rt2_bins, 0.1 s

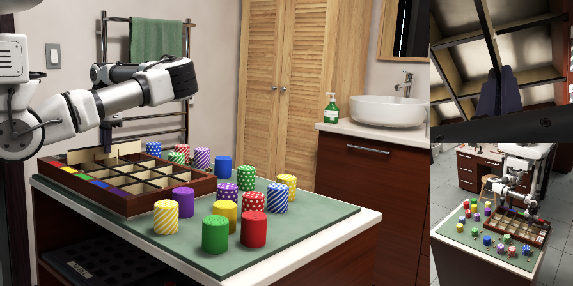R 618 295 95, 1 0 -100, 0 100 0, 3. Base. Camera -63 -834 405, 70 69 -22, 71 -71 3

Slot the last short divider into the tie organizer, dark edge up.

0 127 128 127 128 127 128 255 128 128 128
